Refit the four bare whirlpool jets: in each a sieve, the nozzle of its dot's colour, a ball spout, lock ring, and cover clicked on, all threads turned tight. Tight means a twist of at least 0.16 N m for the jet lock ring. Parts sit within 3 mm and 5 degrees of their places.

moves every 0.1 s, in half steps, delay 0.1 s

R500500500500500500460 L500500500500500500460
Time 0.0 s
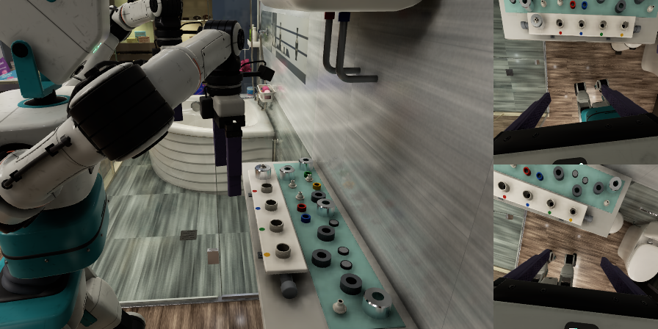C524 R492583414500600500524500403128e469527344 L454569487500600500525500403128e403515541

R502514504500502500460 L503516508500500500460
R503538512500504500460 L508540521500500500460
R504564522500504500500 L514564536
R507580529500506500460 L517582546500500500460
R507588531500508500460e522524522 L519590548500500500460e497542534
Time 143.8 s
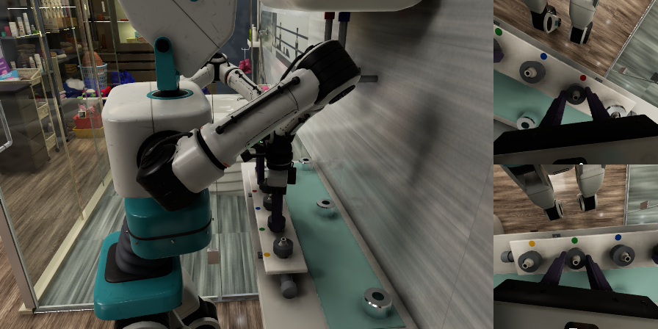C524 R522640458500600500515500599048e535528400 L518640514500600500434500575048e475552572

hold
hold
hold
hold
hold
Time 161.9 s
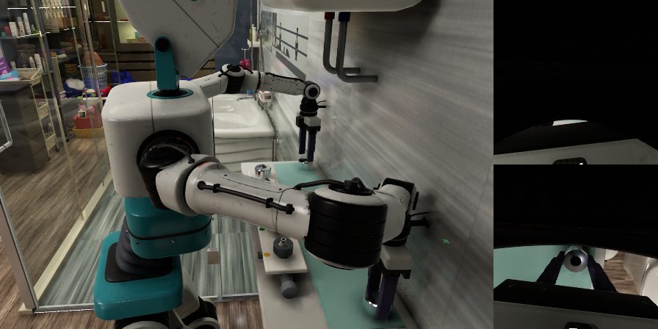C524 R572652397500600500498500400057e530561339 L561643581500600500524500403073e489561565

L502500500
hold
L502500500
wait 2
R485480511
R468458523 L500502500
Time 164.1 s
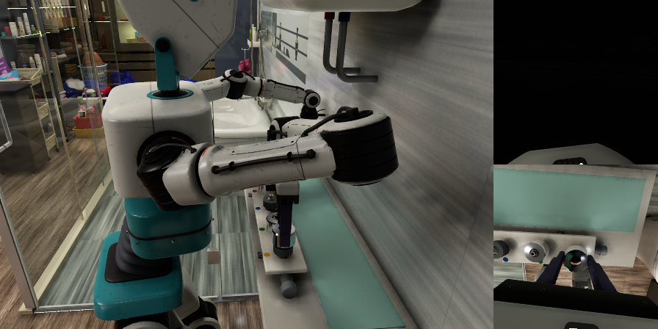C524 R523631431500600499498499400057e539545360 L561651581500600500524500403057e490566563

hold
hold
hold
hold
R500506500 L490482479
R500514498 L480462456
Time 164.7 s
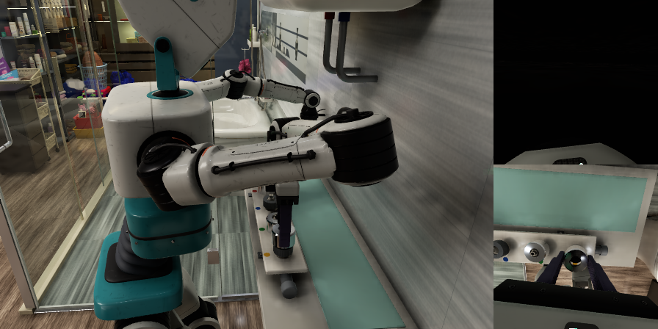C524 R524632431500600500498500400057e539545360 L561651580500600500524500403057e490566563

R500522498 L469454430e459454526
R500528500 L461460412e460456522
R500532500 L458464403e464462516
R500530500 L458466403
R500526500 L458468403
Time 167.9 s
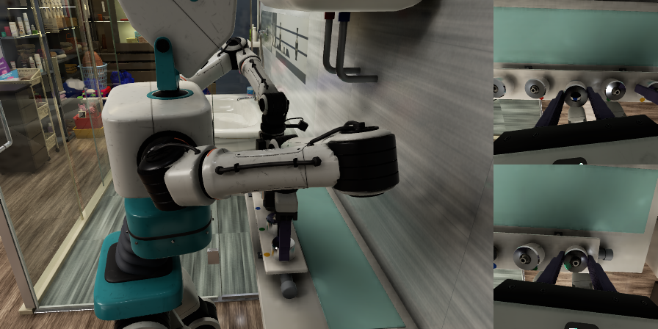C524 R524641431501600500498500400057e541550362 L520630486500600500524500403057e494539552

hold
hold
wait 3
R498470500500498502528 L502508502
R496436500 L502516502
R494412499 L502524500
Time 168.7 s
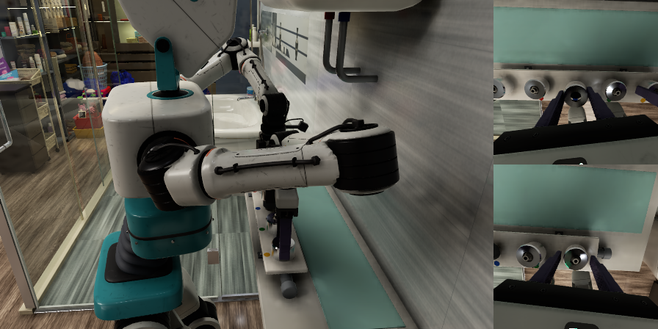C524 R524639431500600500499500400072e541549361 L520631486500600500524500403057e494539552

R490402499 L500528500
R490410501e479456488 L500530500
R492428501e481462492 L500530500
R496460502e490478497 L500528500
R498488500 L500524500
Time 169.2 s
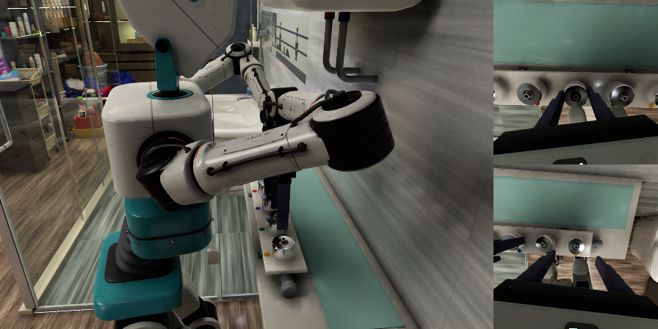C524 R521614431500600500499500400100e535538358 L520640486500600500524500403057e496543552

L500520500
L500526500500500500500
L500526500
L500524500
L500514500
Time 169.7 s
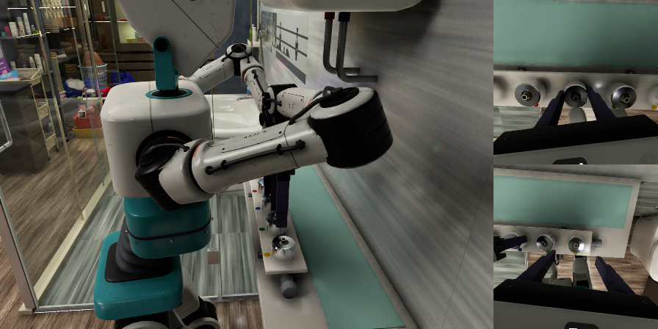C524 R521614431500600500499500400100e535537358 L520641486500600500524500403057e497544551

L500504500
hold
L500502500
hold
hold
L500502500500500502515
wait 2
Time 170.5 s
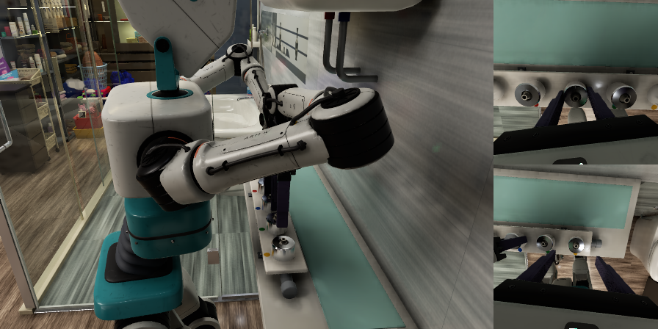C524 R521614431500600500499500400100e535537358 L520641486500600500524500403057e497544551

hold
hold
hold
hold
hold
L498476500500500500528
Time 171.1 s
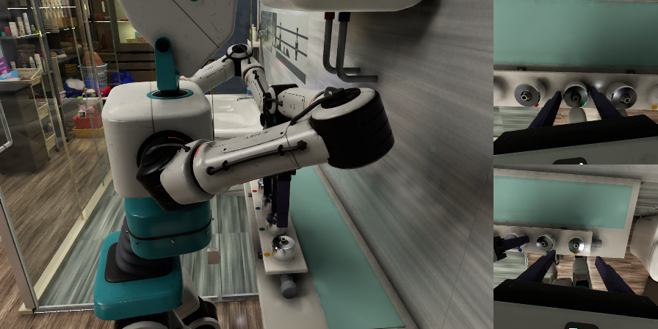C524 R521614431500600500499500400100e535537358 L520641486500600500524500403072e497544551

L494452499
L478434498e473460507
L460426498
L450424497
L446430495500500500500
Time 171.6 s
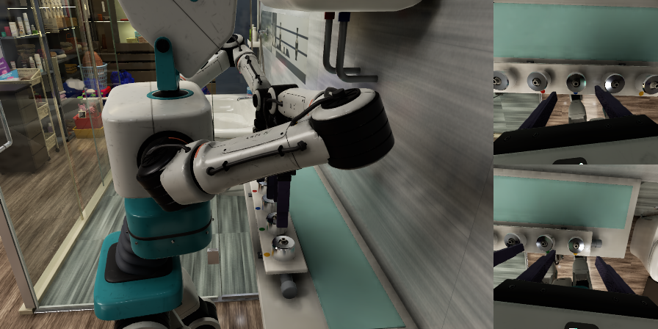C524 R521614431500600500499500400100e535537358 L514625486500600500524500403100e492536553

L454444495
L466458499
L482478498
L494494499
hold
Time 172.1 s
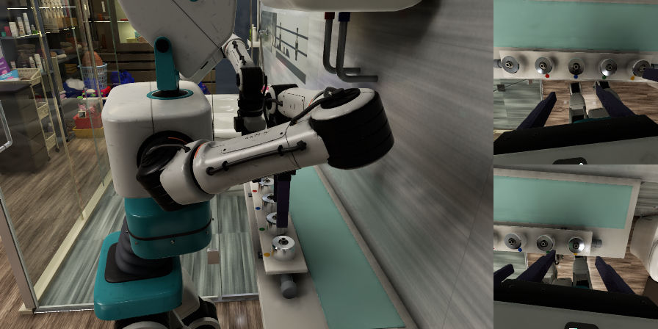C524 R521614431500600500499500400100e535537358 L505614485500600500524500403100e484530555

hold
hold
hold
hold
hold
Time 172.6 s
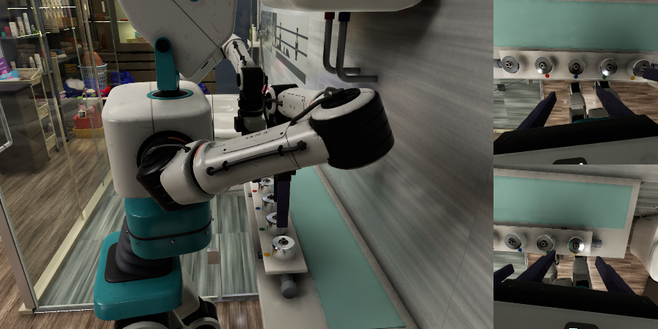C524 R521614431500600500499500400100e535537358 L505614485500600500524500403100e484530555

hold
hold
hold
hold
hold
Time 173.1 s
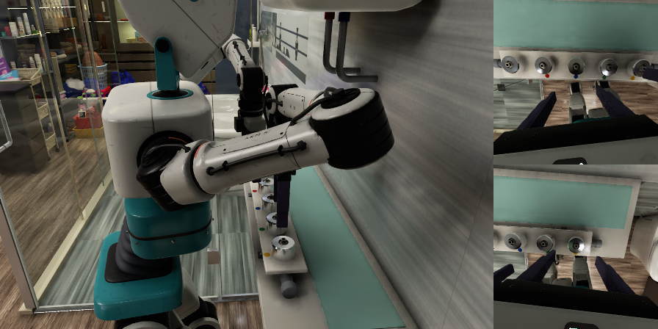C524 R521614431500600500499500400100e535537358 L505614485500600500524500403100e484530555

done
